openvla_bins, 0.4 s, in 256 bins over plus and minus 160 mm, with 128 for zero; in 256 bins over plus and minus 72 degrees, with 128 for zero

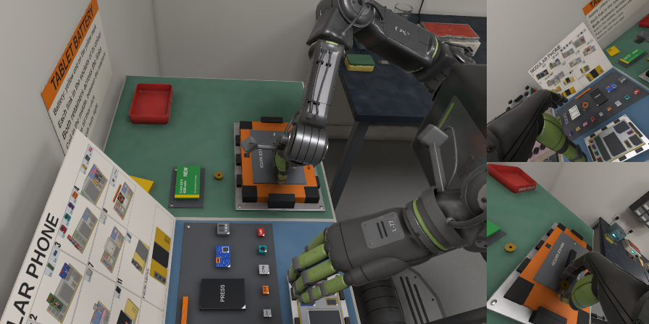R 87 26 902, -6 68 73, 2 -73 69, 16, tips 15 28 125, 24 60 126, 6 59 126, -10 41 66, -22 39 59. L 128 146 512, -7 68 73, 100 2 7, 96, tips 15 12 123, 21 -106 124, 4 -106 125, -13 -107 122, -28 -104 102. Base. Camera 710, 7 -68 -73

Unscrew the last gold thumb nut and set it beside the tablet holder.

127 128 128 133 73 69 0 129 140 124 127 122 126 128 125 126 128 128 125 128 128 126 128 128 128 128 128 128 255 128 128 128 128 128 128 128 128 128 128 128 128 128 128 128 128 128 128
